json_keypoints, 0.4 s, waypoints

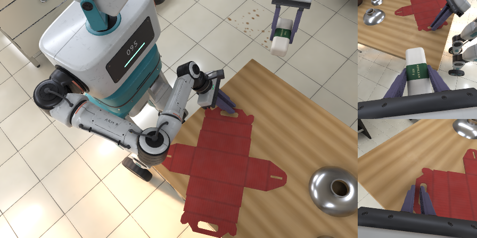R 415 136 17, 54 20 -82, 35 -94 1, 15. L 451 434 123, 17 -55 -82, -96 -29 0, 58. Base. Camera 633 -328 1063, -32 28 -91, 82 56 -12
{"right": {"points": [349.6, 111.8, 114.7, 408.6, 152.3, 16.7, 421.0, 119.5, 17.0]}, "left": {"points": [431.4, 500.5, 221.1, 414.1, 422.9, 123.2, 488.7, 445.3, 123.2]}, "base": [0.0, 0.0, 0.000]}

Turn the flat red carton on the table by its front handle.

{"right": {"points": [270.2, 103.4, 114.5, 310.8, 161.6, 16.5, 332.3, 138.2, 16.6]}, "left": {"points": [453.5, 349.8, 205.8, 414.9, 281.7, 107.6, 488.8, 279.6, 107.8]}, "base": [0.0, 0.1, 0.000]}
